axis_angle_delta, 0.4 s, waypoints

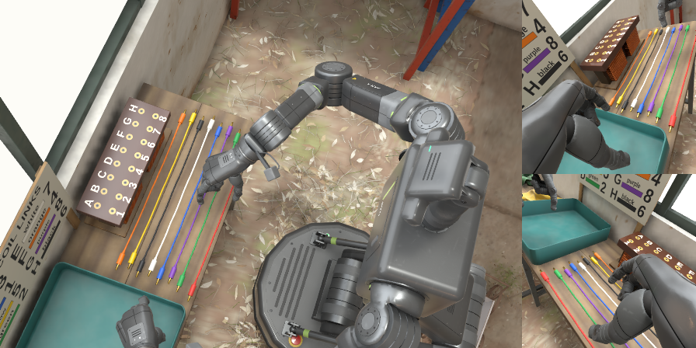R 438 25 167, -9 37 -92, 87 48 10, 46, tips 15 5 125, 15 88 125, 6 44 74, -10 40 67, -21 39 59. L 477 330 166, -5 -25 -97, -71 69 -14, 46, tips 15 -3 125, 15 -85 126, 6 -44 75, -10 -40 66, -22 -39 60. Base. Camera 341 439 1509, 1 -35 -94, -94 -32 10

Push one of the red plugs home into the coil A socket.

right position: -0.5 8.2 -4.9; rotation: 0.39 0.39 -0.83 18.6; gripper: 2.2; thumb: 0.0 1.6 0.0; index: 0.0 -2.0 0.0; middle: 0.0 0.0 0.0; ring: 0.0 0.0 0.0; little: 0.0 0.0 0.0
left position: 1.7 4.3 -1.3; rotation: 0.94 0.34 0.04 0.6; gripper: 2.6; thumb: 0.0 -1.2 -0.1; index: 0.0 2.0 0.0; middle: 0.0 0.0 0.0; ring: 0.0 0.0 0.1; little: 0.0 0.0 0.1
base: 0.0 0.0 0.0
